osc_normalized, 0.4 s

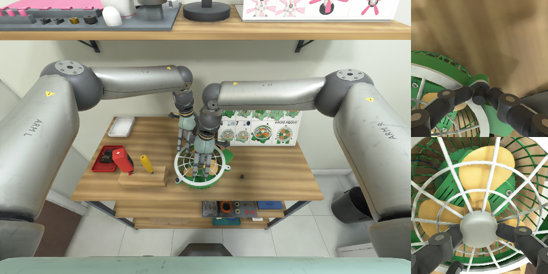R 492 22 121, -4 16 -99, -100 -2 4, 32, tips 0 -26 144, 23 78 145, 0 24 145, -23 77 145. L 611 60 116, -5 -10 -99, 89 -45 0, 14, tips 0 17 145, 23 -89 140, 0 -15 146, -23 -85 141. Base. Head 0 50. Camera 130 -1 696, 64 0 -77, 0 -100 0

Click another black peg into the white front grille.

[0.000, 0.000, 0.000, 0.000, 0.000, 0.000, 0.73, 0.000, 0.000, 0.000, 0.000, 0.000, 0.000, 0.000, 0.000, 0.000, 0.000, 0.000, 0.000, 0.000, 0.000, 0.000, 0.000, 0.000, 0.000, 0.71, 0.000, 0.006, -0.006, 0.000, -0.048, -0.037, 0.000, 0.000, 0.000, 0.000, -0.059, -0.035, 0.000, 0.000, 0.000, 0.000, 0.000]
